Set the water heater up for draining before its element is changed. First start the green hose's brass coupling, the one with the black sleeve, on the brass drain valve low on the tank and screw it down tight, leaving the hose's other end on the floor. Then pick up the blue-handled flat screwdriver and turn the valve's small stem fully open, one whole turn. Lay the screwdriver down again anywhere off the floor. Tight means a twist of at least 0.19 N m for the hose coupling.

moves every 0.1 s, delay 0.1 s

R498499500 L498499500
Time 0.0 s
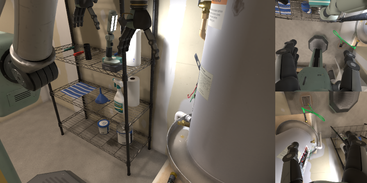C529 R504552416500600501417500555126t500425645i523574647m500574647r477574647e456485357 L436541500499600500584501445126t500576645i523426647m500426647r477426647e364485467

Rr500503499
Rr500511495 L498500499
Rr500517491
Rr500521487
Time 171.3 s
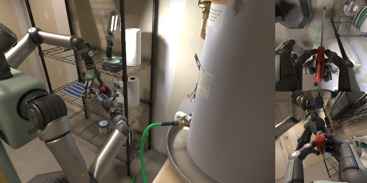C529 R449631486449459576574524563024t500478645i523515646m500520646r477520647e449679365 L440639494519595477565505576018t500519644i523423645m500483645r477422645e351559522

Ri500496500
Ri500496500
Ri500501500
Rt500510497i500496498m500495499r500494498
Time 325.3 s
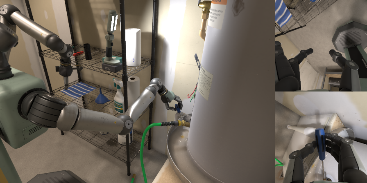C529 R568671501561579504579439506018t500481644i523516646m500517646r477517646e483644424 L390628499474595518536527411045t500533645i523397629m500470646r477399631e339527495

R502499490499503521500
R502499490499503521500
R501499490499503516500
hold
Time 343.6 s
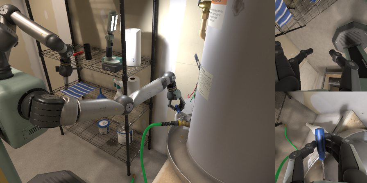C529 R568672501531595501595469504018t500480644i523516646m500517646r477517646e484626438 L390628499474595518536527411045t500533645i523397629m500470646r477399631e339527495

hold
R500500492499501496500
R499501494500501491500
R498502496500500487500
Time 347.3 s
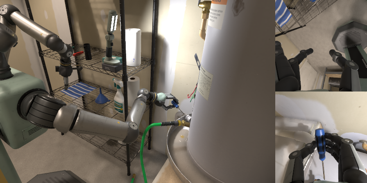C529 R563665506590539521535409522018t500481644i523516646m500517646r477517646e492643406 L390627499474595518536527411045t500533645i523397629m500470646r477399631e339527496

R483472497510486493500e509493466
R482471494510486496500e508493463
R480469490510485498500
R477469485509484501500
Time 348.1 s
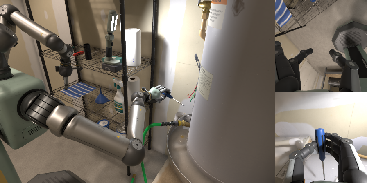C529 R544642496572524565523403511018t500481644i523516646m500517646r477517646e497634368 L390627499474595518536527411045t500533645i523397629m500470646r477399631e339527496

R474487454493490514500e500438456
R478492451492493515500
R481495451491495515500
R484497450491497514500e478417467
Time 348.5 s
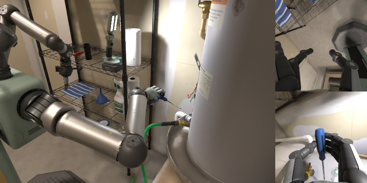C529 R533637478555542572539411522018t500481644i523516646m500517646r477517646e497606348 L390627499473595518536527411045t500533645i523397629m500470646r477399631e339527496

R487498448492498514500e468425469
R490499445493499514500t500528486i500484493m500483493
R492502446494500513500
R494503446494501513500
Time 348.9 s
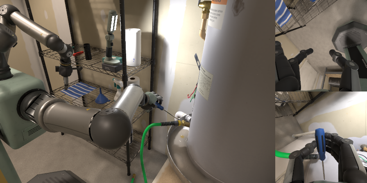C529 R526637456541560569555423534018t500481644i523516646m500517646r477517646e484574335 L390627499474595518536527411045t500533645i523397629m500470646r477399631e339527496

R496505448495501512500
R497507448495501511500
R499509448495501510500
R500512448494501510500
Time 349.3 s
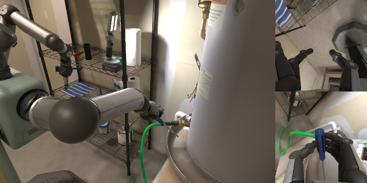C529 R523640433530571563568437539018t500481644i523516646m500517646r477517646e467561325 L390627499474595518536527411045t500533645i523397629m500470646r477399631e339527496

R502515449494501509500
R504518451493501508500
R505520453493500507500e494491502
R506524453492499505500
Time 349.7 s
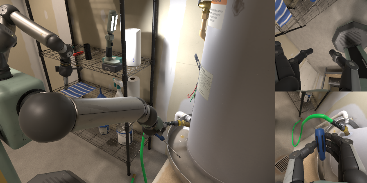C529 R524647411521580556576450542018t500481644i523516646m500517646r477517646e459557322 L390627499474595518536527411045t500533645i523397629m500470646r477399631e339527496

R507527457491497504500
R509531459489496503500
R509534463487494502500
R509534468486492500500
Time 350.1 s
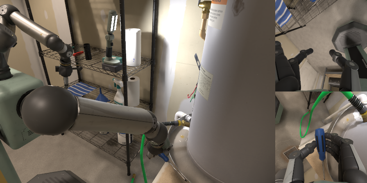C529 R527660392513588546577462551018t500481644i523516646m500517646r477517646e461555325 L390627499474595518536527411045t500533645i523397629m500470646r477399631e339527496

R508534472487492500500
R506527480489493499500
R504520486491494499500
R502510493495496499500
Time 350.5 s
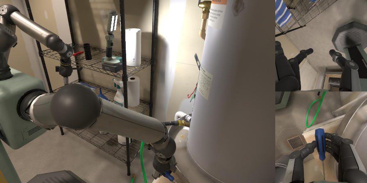C529 R531674380508595530571473565018t500481644i523516646m500517646r477517646e470557331 L390627499474595518536527411045t500533645i523397629m500470646r477399631e339527496

R500503498
hold
hold
hold
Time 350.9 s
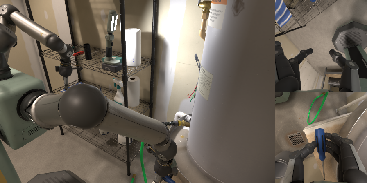C529 R531678378508596526568476569018t500481644i523516646m500517646r477517646e473558332 L390627499474595518536527411045t500533645i523397629m500470646r477399631e339527496

hold
hold
R499498501
hold
R499499500
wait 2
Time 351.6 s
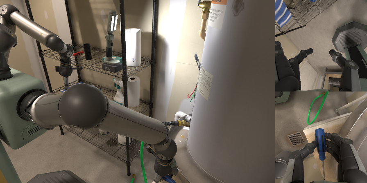C529 R531678378508596526568476569018t500481644i523516646m500517646r477517646e473558332 L390627499474595518536527411045t500533645i523397629m500470646r477399631e339527496

R500500499
R500503499
R501504499
R501504499
R501504499
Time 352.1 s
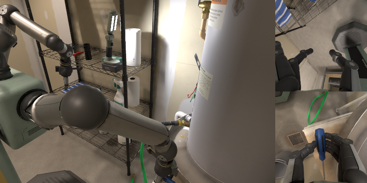C529 R532679378508596526568476569018t500481644i523516646m500517646r477517646e474559332 L390627499474595518536527411045t500533645i523397629m500470646r477399631e339527496

R500504500
R500504499
R500504499
R501504499
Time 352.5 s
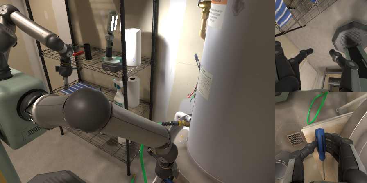C529 R533681378507596526568476569018t500481644i523516646m500517646r477517646e475561332 L390627499474595518536527411045t500533645i523397629m500470646r477399631e339527496

R501504499
R500504499
R499505499
R499504499
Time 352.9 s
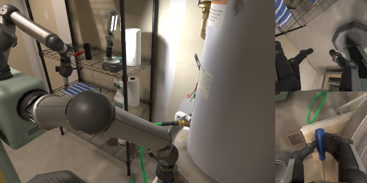C529 R533684377508596526568476569018t500481644i523516646m500517646r477517646e476562333 L390627499474595518536527411045t500533645i523397629m500470646r477399631e339527496

R499504500
R499504500
R499504500
R499504500
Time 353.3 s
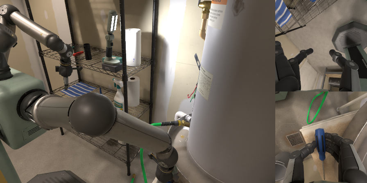C529 R533686377508596526568476569018t500481644i523516646m500517646r477517646e477564333 L390627499474595518536527411045t500533645i523397629m500470646r477399631e339527496

R499504500
R499503499
R499499500t500527487i500483493r500482493
hold
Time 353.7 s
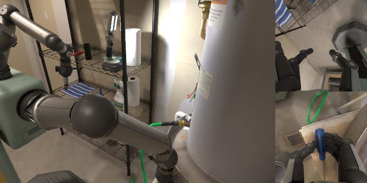C529 R533688377508596526568476569018t500481644i523516646m500517646r477517646e478565333 L390627499474595518536527411045t500533645i523397629m500470646r477399631e339527496

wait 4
R499498499t500519492i500488495m500488495r500487495
Rt500506498i500496499m500496499r500496499
Rt500499500i500501500m500501500r500501500
R499497500
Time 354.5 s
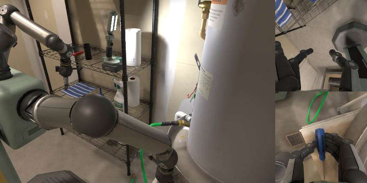C529 R533688377508596526568476569019t500480644i523517646m500517646r477518646e478564333 L390627499474595518536527411045t500533645i523397629m500470646r477399631e339527496

R499496500i500501500m500501500r500501500
R500494500t500500499i500501500
R499488500t500497500i500503500m500503500r500503500
R498481500t500492500i500508500m500508500r500507500
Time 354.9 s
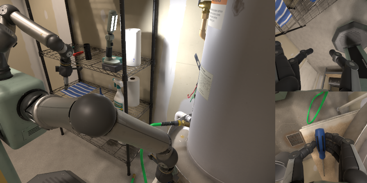C529 R533687377508596526568476569022t500479644i523519646m500519647r477519647e477564333 L390627499474595518536527411045t500533645i523397629m500470646r477399631e339527496

R496469499t500491501i500509500m500508500r500508500
R492459497t500494501
R487451495m500503500
R484450495t500499500
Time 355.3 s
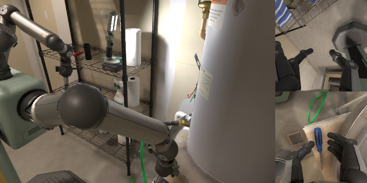C529 R532674377508596526568476569037t500472645i523527647m500526647r477526647e471556332 L390627499473595518536527411045t500533645i523397629m500470646r477399631e339527496

R484452495
R486460496
R491477497
R497492499
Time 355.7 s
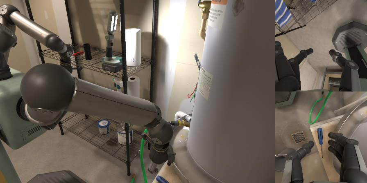C529 R525655375508596526568476569039t500471645i523528647m500527647r477528647e457545330 L390627499474595518536527411045t500533645i523397629m500470646r477399631e339527496

hold
R499500500
hold
hold
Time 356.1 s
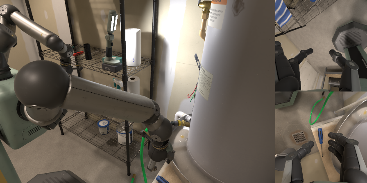C529 R525653375508596526568476569039t500471645i523528647m500527647r477528647e456544330 L390627499473595518536527411045t500533645i523397629m500470646r477399631e340527496

hold
hold
hold
hold
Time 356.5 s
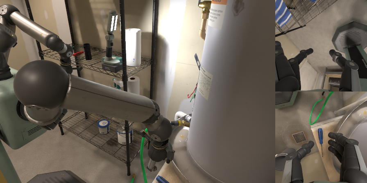C529 R525653375508596526568476569039t500471645i523528647m500527647r477528647e456544330 L390627499474595518536527411045t500533645i523397629m500470646r477399631e339527496

hold
hold
hold
hold
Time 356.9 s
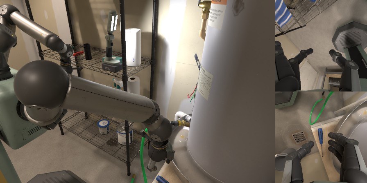C529 R525653375508596526568476569039t500471645i523528647m500527647r477528647e456544330 L390627499474595518536527411045t500533645i523397629m500470646r477399631e339527496

done
